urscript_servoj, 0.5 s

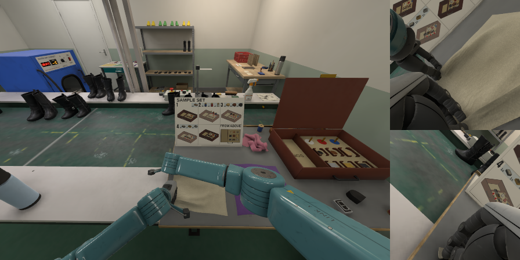R joints 64 -9 -86 58 24 -70 78, 530 97 17, 1 1 -100, 100 0 1, 0, tips 11 52 119, 21 45 121, 2 59 126. L joints 19 22 -50 120 -4 -89 53, 392 94 14, 0 -1 -100, -100 0 0, 2, tips 16 -40 122, 21 -55 124, 4 -57 123. Torso joints 381. Base. Head 0 37. Camera 130 0 581, 80 0 -60, 0 -100 0
servoj([1.1220, -0.1550, -1.5070, 1.0210, 0.4120, -1.2216, 1.3593]) # right
rq_move(255) # right
set_thumb([0.011, 0.052, 0.119]) # right
set_index([0.021, 0.045, 0.121]) # right
set_middle([0.002, 0.059, 0.126]) # right
servoj([0.3236, 0.3840, -0.8682, 2.0937, -0.0703, -1.5485, 0.9301]) # left
rq_move(251) # left
set_thumb([0.016, -0.040, 0.122]) # left
set_index([0.021, -0.055, 0.124]) # left
set_middle([0.004, -0.057, 0.123]) # left
set_torso([0.381])
set_base([0.000, 0.000, 0.0000])
set_head([0.0015, 0.6486])

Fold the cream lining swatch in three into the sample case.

servoj([1.1218, -0.1550, -1.5065, 1.0143, 0.4139, -1.2185, 1.3564]) # right
set_thumb([0.017, 0.061, 0.115]) # right
set_index([0.020, 0.040, 0.119]) # right
set_middle([0.004, 0.048, 0.121]) # right
servoj([0.5118, 0.4992, -1.0880, 2.0842, 0.0382, -1.5474, 1.1498]) # left
rq_move(255) # left
set_thumb([0.017, -0.052, 0.118]) # left
set_index([0.020, -0.047, 0.121]) # left
set_middle([0.004, -0.054, 0.123]) # left
set_head([0.0029, 0.6482])
